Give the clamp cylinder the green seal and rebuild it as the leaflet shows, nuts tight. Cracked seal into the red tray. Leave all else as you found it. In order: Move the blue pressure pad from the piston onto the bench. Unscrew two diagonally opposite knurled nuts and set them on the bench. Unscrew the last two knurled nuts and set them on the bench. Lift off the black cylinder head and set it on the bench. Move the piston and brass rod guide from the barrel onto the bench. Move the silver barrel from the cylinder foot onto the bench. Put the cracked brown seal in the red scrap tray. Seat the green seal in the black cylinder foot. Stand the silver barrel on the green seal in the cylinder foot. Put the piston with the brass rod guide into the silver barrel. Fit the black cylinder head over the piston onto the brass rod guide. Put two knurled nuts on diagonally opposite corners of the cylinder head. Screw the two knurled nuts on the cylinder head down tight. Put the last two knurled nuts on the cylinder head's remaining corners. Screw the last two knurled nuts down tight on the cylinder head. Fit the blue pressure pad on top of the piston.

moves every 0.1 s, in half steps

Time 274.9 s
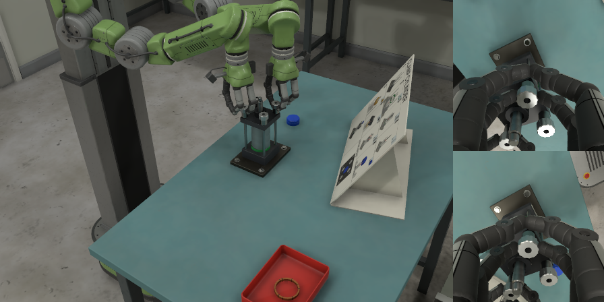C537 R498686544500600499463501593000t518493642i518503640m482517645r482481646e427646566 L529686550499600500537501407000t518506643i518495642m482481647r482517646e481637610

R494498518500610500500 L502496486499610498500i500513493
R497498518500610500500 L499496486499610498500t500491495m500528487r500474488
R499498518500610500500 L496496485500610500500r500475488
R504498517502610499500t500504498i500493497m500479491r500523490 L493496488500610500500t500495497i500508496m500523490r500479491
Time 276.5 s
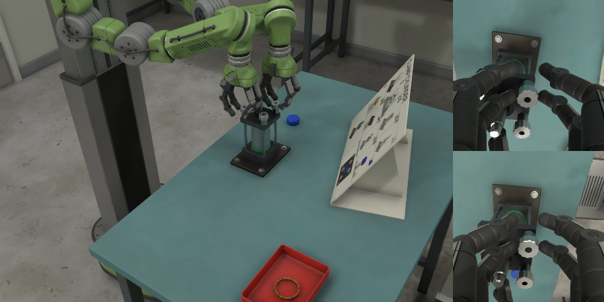C537 R500686541500600500410500543018t518483647i518518647m482520647r482480647e428642565 L527686553500600500590500457019t518517646i518482647m482480647r482519647e479641612

R500498500500476500500t500510495i500484493m500484493r500517493 L494500502500476500500t500495498i500509497m500511496r500490496
R492498506500534500500t500515492i500476488m500474488r500527487 L503498497500534500500t500490495i500517492m500521491r500480491
R488498510500580500500t500515493i500478489m500473487r500529486 L508498494500580500500t500482492i500525487m500529486r500472486
R486496511500604500500t500508496i500487493 L510496490500604500500t500488494i500518491r500473487
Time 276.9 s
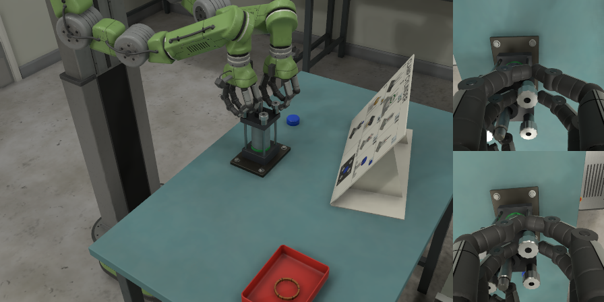C537 R499686542500600500429500570000t518492642i518503640m482517646r482481646e428643565 L528687552500600500571500430000t518508642i518497639m482481646r482517645e480640611

R487496516500612500500i500489494 L508496488500610500500t500493497i500510496
R491496518500612500500 L506496488499612498500i500509496
R494496518500610500500 L502496486499612498500
R497496518500610500500 L499496486499610498500
